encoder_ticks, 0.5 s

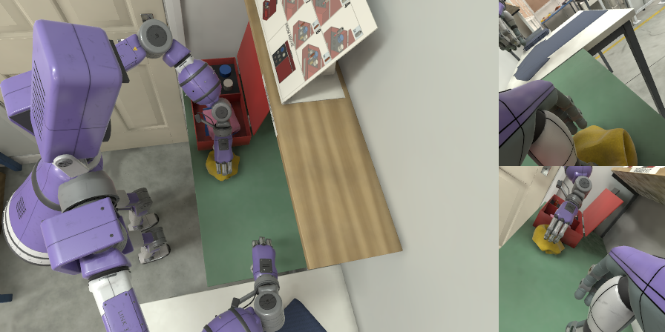R joints 110 96 -93 101 -43 58 105, 402 -374 162, 10 19 -98, 46 86 21, 29, tips 15 25 125, 21 69 126, 4 69 125, -13 70 121. L joints 122 24 -127 91 -29 35 95, 440 -20 50, -4 -10 -99, 31 95 -11, 46, tips 15 -16 124, 21 -77 125, 4 -78 125, -13 -78 121. Torso joints 422. Base. Camera 259 -389 1113, 24 28 -93, 89 -43 11
3296,3139,984,3201,1553,2709,3245,29,15,25,125,21,69,126,4,69,125,-13,70,121,3433,2315,608,3079,1717,2448,3126,46,15,-16,124,21,-77,125,4,-78,125,-13,-78,121,422,0,0,2048

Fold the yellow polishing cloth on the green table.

3296,3139,984,3201,1554,2709,3244,30,15,25,125,22,70,125,4,70,125,-13,70,121,3425,2313,609,3073,1716,2446,3123,36,15,-21,124,21,-71,125,4,-73,125,-13,-73,121,422,0,0,2048
